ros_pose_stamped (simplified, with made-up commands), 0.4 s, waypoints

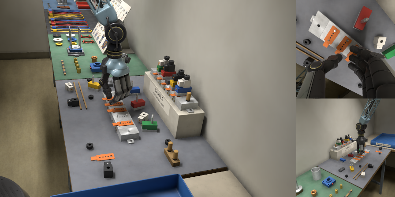R 594 -309 86, 0 -1 -100, 21 -98 1, 19, tips 0 -22 176, 30 20 178, 0 20 178, -30 20 178. Camera -73 -1199 681, 62 63 -47, 74 -66 9
pose: {position: {x: 0.5939, y: -0.3086, z: 0.0857}, orientation: {x: 0.994, y: 0.108, z: -0.001, w: 0.005}}
gripper: {position: 0.0186}
thumb: {thumb_x: 0.0000, thumb_y: -0.0221, thumb_z: 0.1756}
index: {index_x: 0.0303, index_y: 0.0198, index_z: 0.1781}
middle: {middle_x: 0.0000, middle_y: 0.0197, middle_z: 0.1782}
ring: {ring_x: -0.0303, ring_y: 0.0196, ring_z: 0.1783}

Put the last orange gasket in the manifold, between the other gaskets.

pose: {position: {x: 0.5422, y: -0.3703, z: 0.0907}, orientation: {x: 0.899, y: 0.438, z: -0.002, w: 0.003}}
gripper: {position: 0.0197}
thumb: {thumb_x: 0.0000, thumb_y: -0.0230, thumb_z: 0.1756}
index: {index_x: 0.0303, index_y: 0.0199, index_z: 0.1781}
middle: {middle_x: 0.0000, middle_y: 0.0199, middle_z: 0.1781}
ring: {ring_x: -0.0303, ring_y: 0.0198, ring_z: 0.1782}
